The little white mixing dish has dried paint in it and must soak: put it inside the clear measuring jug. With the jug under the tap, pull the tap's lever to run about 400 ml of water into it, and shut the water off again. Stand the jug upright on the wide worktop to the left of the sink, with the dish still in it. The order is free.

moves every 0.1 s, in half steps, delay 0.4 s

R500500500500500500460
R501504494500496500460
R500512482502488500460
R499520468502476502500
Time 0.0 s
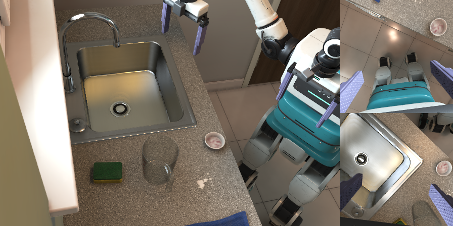C552 R531716495500600500573500432128e576674549 L619719431500600500427500568128e684665395

R498528456504468502460
R499532452504464502460
R499532450504464502460
R499532450502464502460
R499532450502464502460
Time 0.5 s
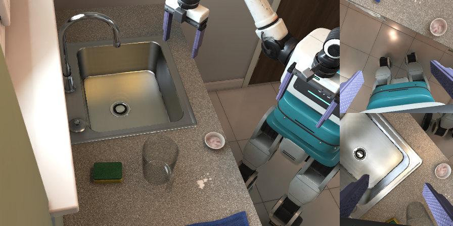C552 R531719490499600501581502442092e575674547 L619719431500600500427500568128e684665395

R499532450504464502460
R497532449504464502476
R499532450502464502500
R499532450502464500500e473518467
R499532450502462502500
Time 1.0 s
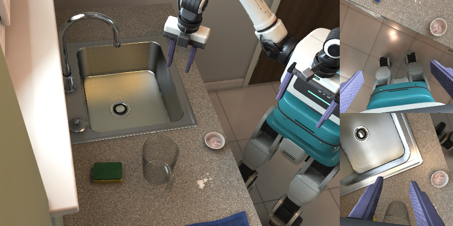C552 R531728476496600505596505474047e570674538 L619719431500600500427500568128e684665395

R497534449502464502500
R499532448504464502500e478520460
R499530448504464502500e474528461
R497532449504464502500e475528463
R497532449502464502500e482522462
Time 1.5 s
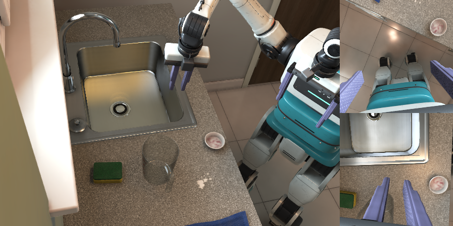C552 R530737462492600506599507509026e564676528 L619719431500600500427500568128e684665395

R497536445502464502500
R498538441502464502500
R498542438502466502500
R498548434502470502500e483536442
R500542442502480502500e475556451
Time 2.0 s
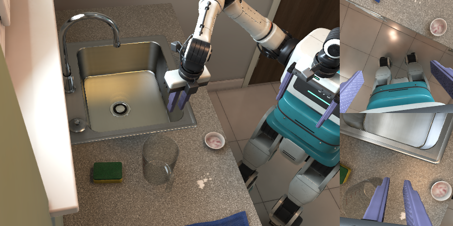C552 R530746447488599507590507543026e559682516 L619719431500600500427500568128e684665395

R498530462e477554470
R498516482e485534487
hold
hold
R500500500
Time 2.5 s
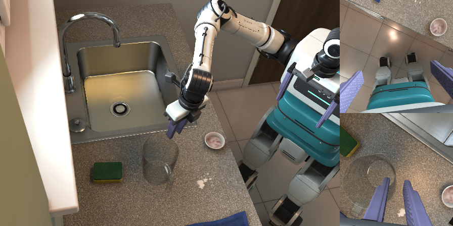C552 R529758431485599506576507565026e555690501 L619719431500600500427500568128e684665395

R500500500500500500494
R500506500
R500516498
R500532498
R500546500
R500554500
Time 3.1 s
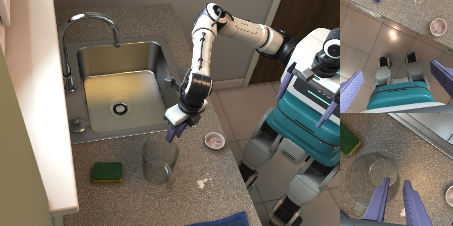C552 R529759429485599506576508565026e553695499 L619719431500600500427500568128e684665395

R500554500
R502546500
R500534500
R500518500
R500506500
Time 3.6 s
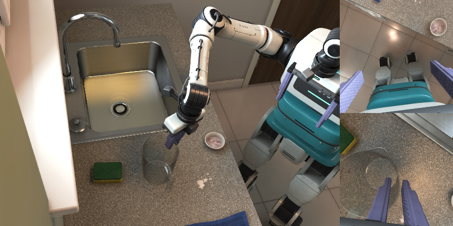C552 R529770429485599506576507565020e551698499 L619719431500600500427500568128e684665395

hold
R500500500500500500480
hold
hold
hold
hold
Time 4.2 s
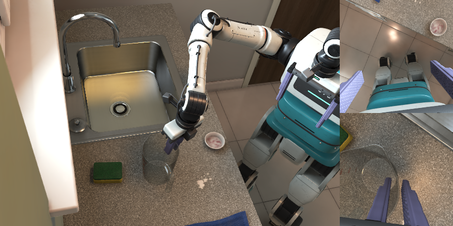C552 R529777429485599506576508565020e550701499 L619719431500600500427500568128e684665395

hold
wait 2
R500486500
R500472504500498500500
R495462528500494500500
R488462557498488500500
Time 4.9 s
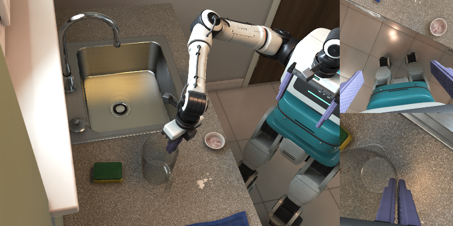C552 R529777429485599506576507565005e550701499 L619719431500600500427500568128e684665395

R484474583498484500500
R480490599500480500500e498494600
R482500605502478500500e506492603
R482500605502480500500e510504603
R482500605502480500500e510526603
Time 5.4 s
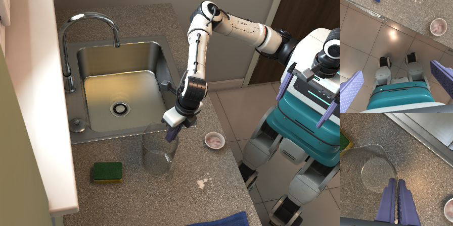C552 R527769438485599504571508570005e550698506 L619719431500600500427500568128e684665395

R482500605502480500500
R480500605502480500500
R480498605502480500500
R480498605502480500500
R480500605502478500500
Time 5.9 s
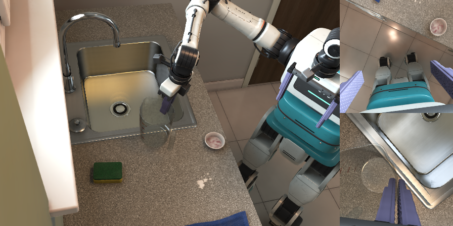C552 R522769467484599501556508583005e552700536 L619719431500600500427500568128e684665395

R480500607502478500500
R480498607502480500500
R480500607502480500500e536578542
R478506604502482500500e535568532
R472522602502484500500
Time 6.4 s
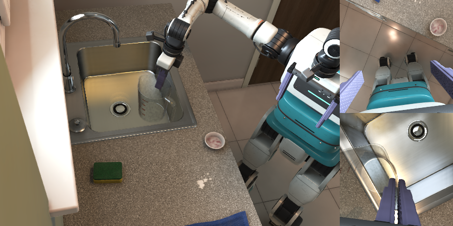C552 R517769495484599498537508593005e559718561 L619719431500600500427500568128e684665395

R467540591502486500500
R466562577502490500500
R464576561
R461586546500498502500
R462590539
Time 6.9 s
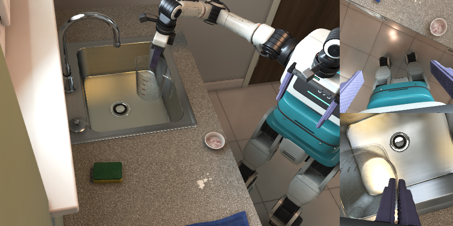C552 R511773523485599495520508598005e569740571 L619719431500600500427500568128e684666395

R459588528
R452582517
R447568503
R444556493
R449540487
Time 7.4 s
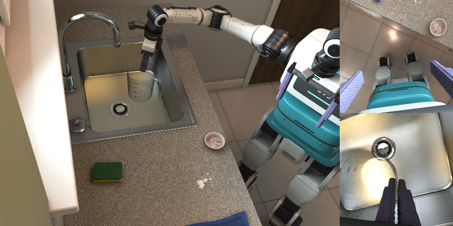C552 R502796537486599494515508598005e575750574 L619719431500600500427500568128e684665395

R457530486
R463524486
R473522491e472460477
R482518498e485482485
R488516501500502502500e495504491
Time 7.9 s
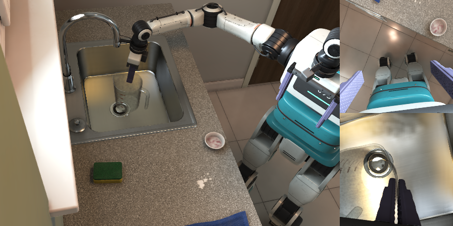C552 R489813537486599495515507599005e568743570 L619719431500600500427500568128e684665395

R494512501e498512496
R498508500e498508498
hold
hold
R498500502500500500519
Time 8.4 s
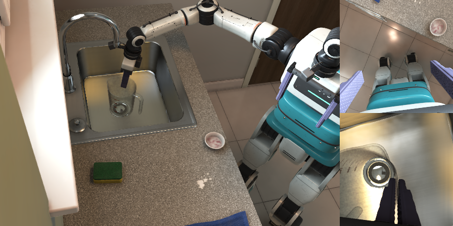C552 R484819535485599495516507598005e562736565 L619719431500600500427500568128e684665395

hold
R500500500
hold
hold
hold
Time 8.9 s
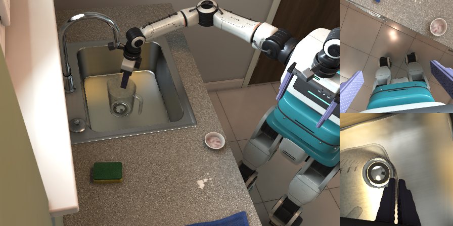C552 R483819535485599495516507598005e562737565 L619719431500600500427500568128e684665395

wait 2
R502488500
R504472500e494434501
R508456499e487386487
R510442501e494386483
R506440503499498508500
